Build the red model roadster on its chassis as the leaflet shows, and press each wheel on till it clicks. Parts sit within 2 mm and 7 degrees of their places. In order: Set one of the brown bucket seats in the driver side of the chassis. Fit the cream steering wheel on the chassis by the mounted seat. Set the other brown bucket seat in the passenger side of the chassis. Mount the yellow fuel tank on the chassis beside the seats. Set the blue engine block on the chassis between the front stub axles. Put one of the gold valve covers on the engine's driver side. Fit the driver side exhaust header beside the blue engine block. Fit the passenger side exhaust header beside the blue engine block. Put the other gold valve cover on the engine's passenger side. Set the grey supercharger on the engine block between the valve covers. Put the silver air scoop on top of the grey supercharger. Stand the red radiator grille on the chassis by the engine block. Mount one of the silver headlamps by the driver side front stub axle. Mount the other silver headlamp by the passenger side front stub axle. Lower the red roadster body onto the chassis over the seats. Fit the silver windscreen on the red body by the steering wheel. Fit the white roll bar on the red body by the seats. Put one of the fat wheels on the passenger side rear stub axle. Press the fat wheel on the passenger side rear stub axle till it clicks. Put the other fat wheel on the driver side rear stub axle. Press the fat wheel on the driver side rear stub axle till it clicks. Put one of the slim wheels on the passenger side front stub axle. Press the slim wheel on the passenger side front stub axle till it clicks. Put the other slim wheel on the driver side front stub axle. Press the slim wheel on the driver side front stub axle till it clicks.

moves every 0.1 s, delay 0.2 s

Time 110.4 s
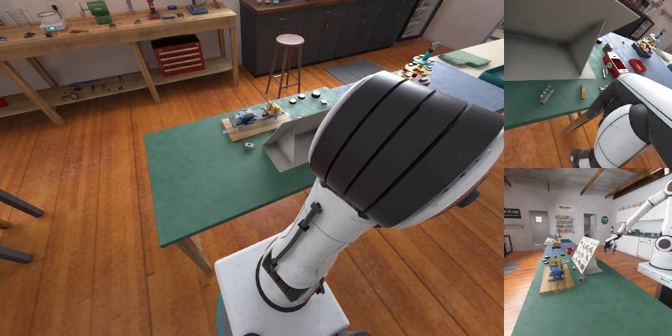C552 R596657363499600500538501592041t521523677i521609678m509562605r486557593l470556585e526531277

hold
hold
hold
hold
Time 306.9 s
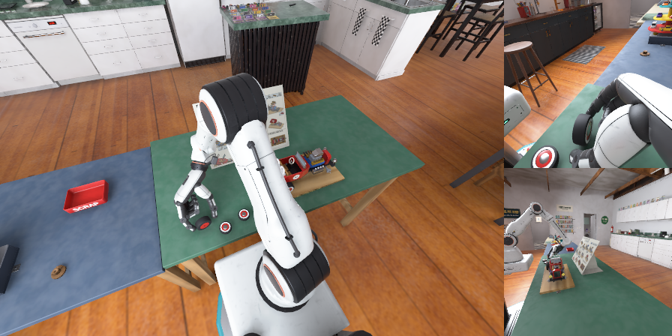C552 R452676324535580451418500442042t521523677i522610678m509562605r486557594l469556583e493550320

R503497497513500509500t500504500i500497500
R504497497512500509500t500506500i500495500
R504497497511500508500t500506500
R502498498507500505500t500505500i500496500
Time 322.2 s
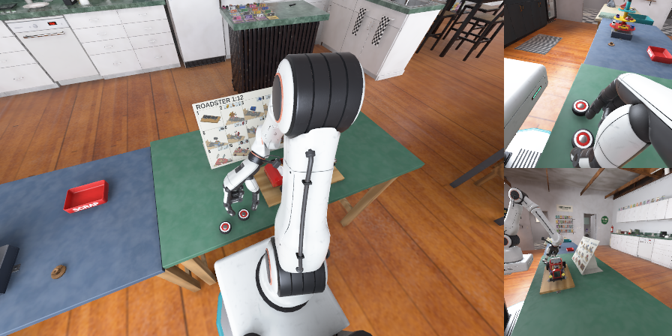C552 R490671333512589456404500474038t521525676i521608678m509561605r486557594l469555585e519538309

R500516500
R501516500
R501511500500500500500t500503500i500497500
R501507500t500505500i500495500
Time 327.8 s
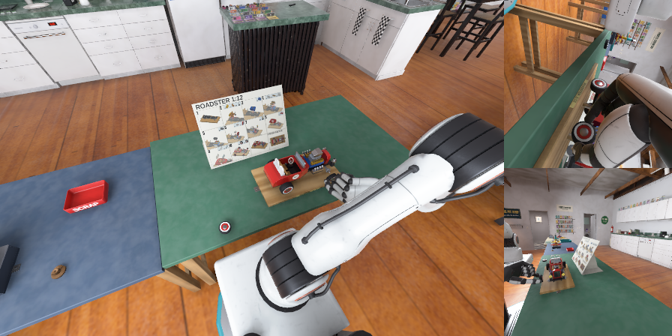C552 R587671367464544582409501459025t521534676i521597678m509564589r486561579l469560572e580559301

R502502507
R499500505
R498499503
hold
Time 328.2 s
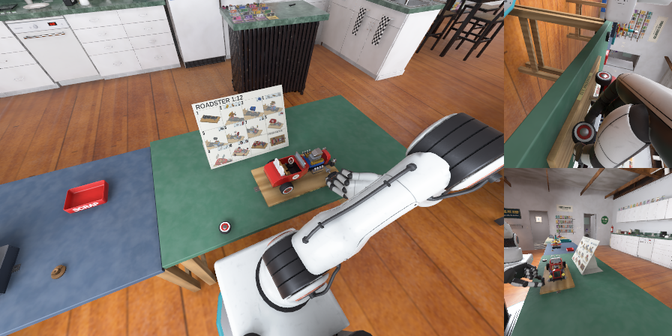C552 R589673371467547582407500462025t520534676i521597678m509564589r486561579l469560572e580560303

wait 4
R498500500
hold
R498499500
hold
hold
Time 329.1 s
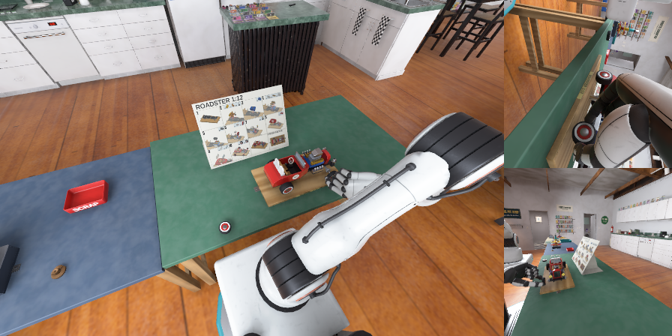C552 R588673371467547582407500463025t519534676i521597678m509564589r486561579l469560572e580559303

hold
R498500501500500499500t503520496
R497500503
R497500504
R497500504
R497499505
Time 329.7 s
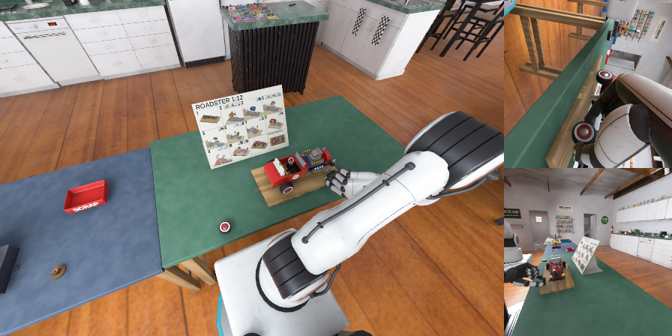C552 R588673372467547582407501463025t520534676i521597678m509564589r486561579l469560572e579559304

R497499505
R497499505
R497500505
R496500505
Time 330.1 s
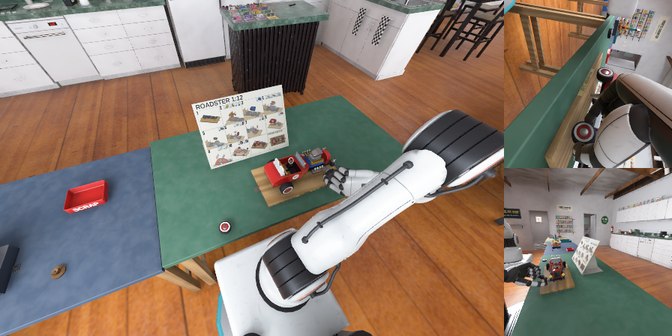C552 R587673374467547582407501463025t521534676i521597678m509564589r486561579l469560572e579559305

R496499504
R499499500
hold
R499500500t500521495
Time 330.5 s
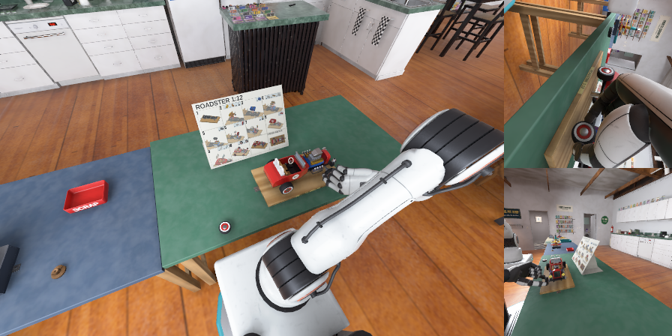C552 R586673375467547582407501463025t522534677i521597678m509564589r486561579l469560572e579559305

hold
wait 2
Rt500514497i502487497
Rt500504499i501496499
Rt500499500i500501500
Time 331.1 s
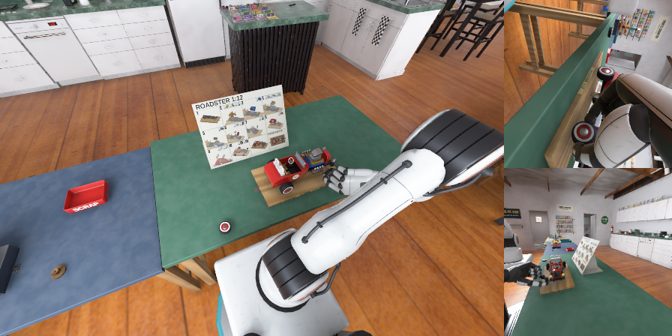C552 R586673375467547582407501463027t521533676i521598678m509564589r486561579l469560572e579559305

Rt500499500i500501500
Rt500498500i500501500
Rt500498500i500502500
Rt500495500i500506500m500499503r500499502l500499502
Rm500499508r500498506l501497504
Rm500500510r500498505l501497508
Rm500500509r500498508l500499505
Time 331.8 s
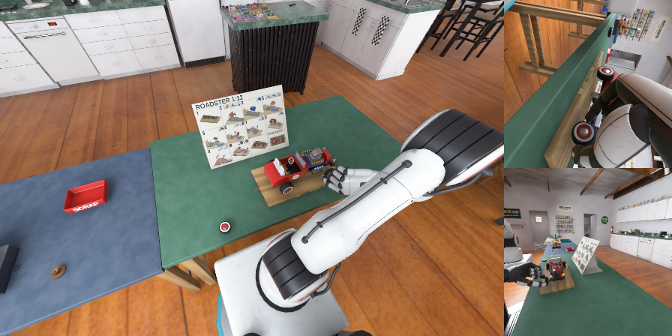C552 R586673375467547582407501463035t521527676i521605678m509562594r486559583l469557575e579559305

R499499499m500499508r500500505l500499503
R501499495m500499506r499501505l501500502
R503499490t500504500i500497500r500499505l501499505
R503499489t500510500i500492500
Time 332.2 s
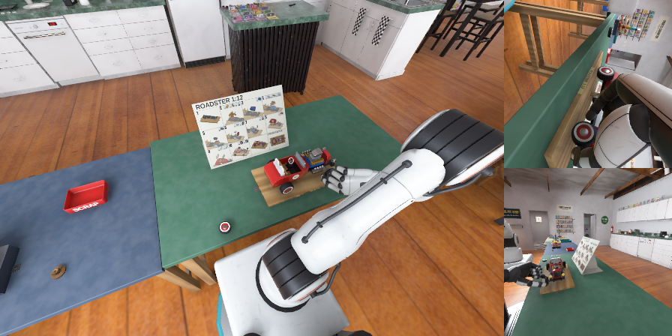C552 R587673374467547582407501463035t521527676i521606678m509562604r486559590l469556580e579559305

R503499490t500512500i500489500
Rt500511500i500489500
R500500498t500510500i501489500
Rt501502499i501497499
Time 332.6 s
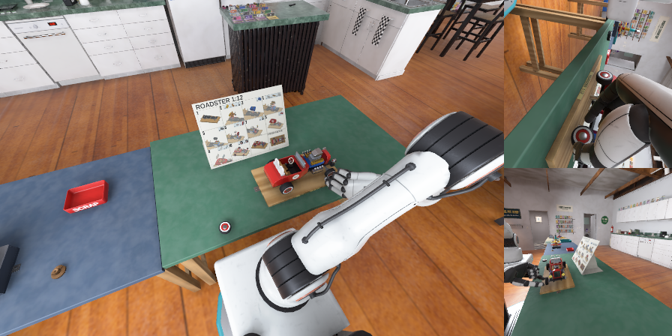C552 R588673371467547582407501463016t521540677i521594678m509562605r486557594l470556584e580559303

Rt501507498i501492498m500500497r500501497l501500497
R499499500t500502500i500497500m500500501r499500500l501500500
Rt499501501i499500501r500500501
Rt499500501i499500501l500500502
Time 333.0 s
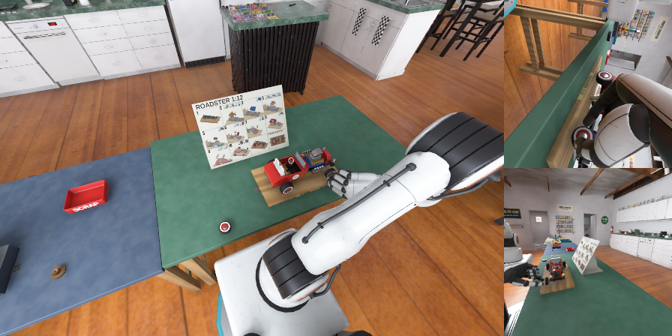C552 R588673370467547582407501463007t522546675i522587677m509562603r486557592l470556583e580559303

Rt500503501i500497501
Rt501506498i501493498m500500498r500500499l500500499
Rt500502500i500498500m499500500r499500500l501500500
hold
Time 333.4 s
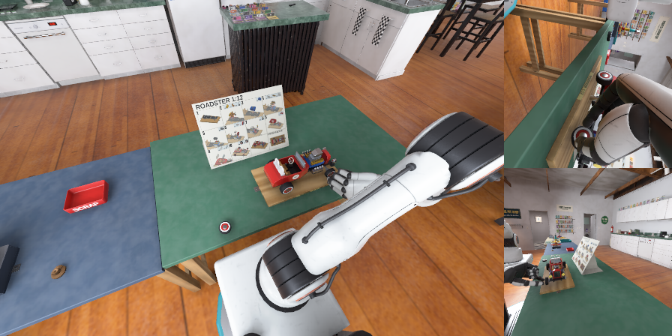C552 R588673371467547582407501463002t522549676i523583677m509562605r486557593l470555584e580559303

R498499502m500500501r500500501l500500501
R497499505
R496500507
R496500508
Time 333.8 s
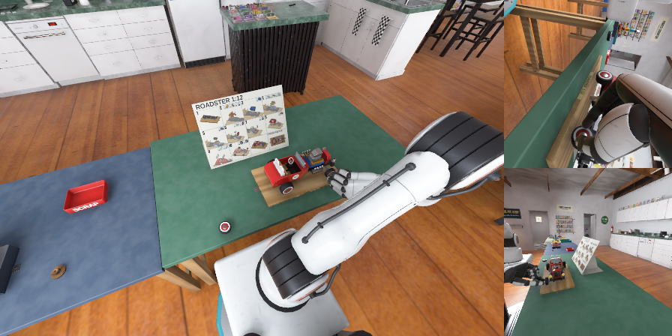C552 R588673371467547582407501463004t522548677i522585678m509562605r486557594l470555585e580559303

R494500511i500499500
R493500514
R493501514
R494501514t498500500
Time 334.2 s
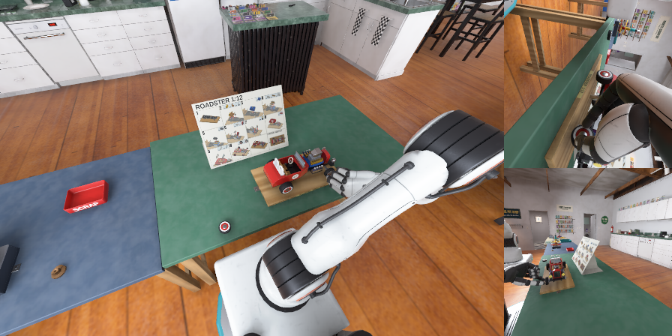C552 R587673373468548582407501463004t523548676i522585678m509562605r486557594l469555585e579559304

hold
Rt497500501
Rt497499501i499501500
R495501511t496492501i498507500
R496501506t496484500i498514499
R498501502501499501500t496475500i498522499
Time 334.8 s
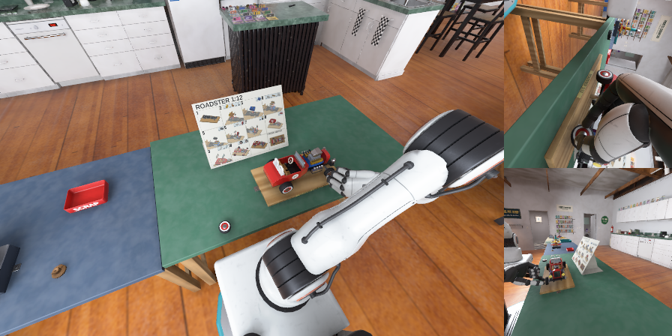C552 R587672373468548582407501463004t523549677i523586678m509562606r486557594l469555585e578558305

R500501497t495467499i498528499
R502500496t496468500i500513500
R501500496500500501500t501494500i501501501
Rt503506501
